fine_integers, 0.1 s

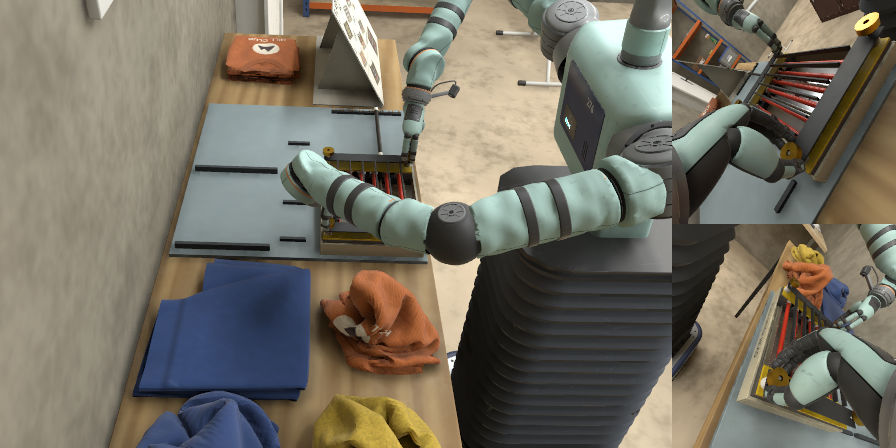R 341 -240 82, 0 -1 -100, 31 95 -1, 21, tips 12 21 104, 20 54 106, 5 56 105. L 526 -1 83, 0 -1 -100, 32 95 -1, 22, tips 14 -22 105, 21 -56 106, 5 -58 105. Base. Camera 563 979 927, -4 -75 -66, -100 1 5
34120,-24027,8192,-4954,-31016,88,2148,1169,2080,10415,2019,5351,10563,533,5625,10528,52584,-129,8269,-5032,-31003,175,2150,1375,-2248,10482,2083,-5564,10576,516,-5752,10502,0,0,0

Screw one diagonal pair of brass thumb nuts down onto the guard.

34195,-24015,8174,-5158,-30999,-14,2608,1145,1842,10418,2025,5569,10564,538,5823,10477,52620,-160,8280,-5164,-30941,61,2556,1277,-2122,10478,2088,-5786,10579,547,-5948,10506,-7,3,-1
